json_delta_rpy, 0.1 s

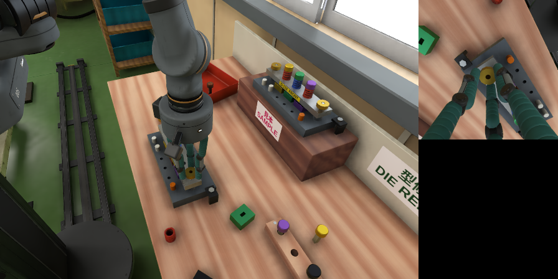R 451 -199 93, 0 0 -100, -99 -13 0, 27. Base. Camera 336 -571 580, 28 65 -70, 92 -39 1

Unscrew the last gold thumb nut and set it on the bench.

{"arm": {"position": {"x": -1.2, "y": -13.5, "z": 1.0}, "rotation": {"roll": 0.0, "pitch": 0.0, "yaw": -4.6}, "grip": 0.17}}
